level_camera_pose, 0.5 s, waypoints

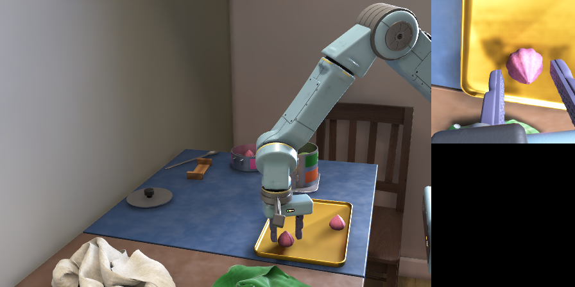R 113 535 939, 0 100 0, 99 0 14, 45. Camera 566, -1 32 95, 100 4 0
R528634485500600500599500514045

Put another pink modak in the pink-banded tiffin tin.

R529636485500600500599500514045
